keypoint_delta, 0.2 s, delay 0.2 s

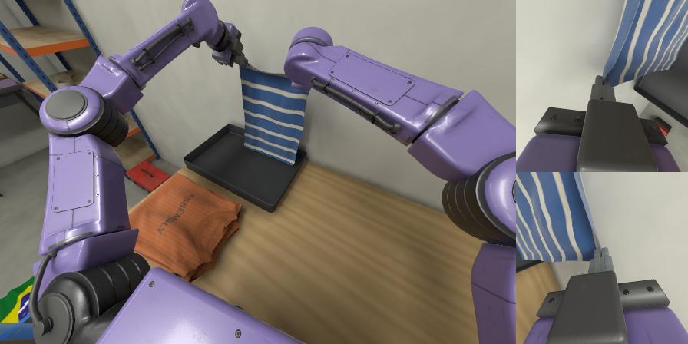R 143 188 560, 23 43 87, 23 -90 38, 2. L -53 188 688, 41 62 67, -32 79 -53, 2. Base. Head 22 48. Camera 1406, 0 74 67, 100 0 0

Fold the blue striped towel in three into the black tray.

R500500500499504498501496502 L500500500499503498502496502 B500500500 E499500
